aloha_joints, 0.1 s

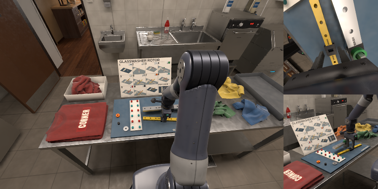R joints 7 37 102 0 41 -89, 450 -46 45, 0 0 -100, 99 -14 0, 47. Torso joints 527. Base. Head -6 45. Camera 22 146 706, 70 -7 -71, -10 -100 0
[0.118, 0.644, 1.782, 0.002, 0.715, -1.548, 0.43, 0.527, 0.000, 0.000, 0.000, -0.096, 0.785]

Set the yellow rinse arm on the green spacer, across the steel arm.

[0.118, 0.681, 1.787, 0.002, 0.673, -1.547, 0.43, 0.527, 0.000, 0.000, 0.000, -0.097, 0.785]
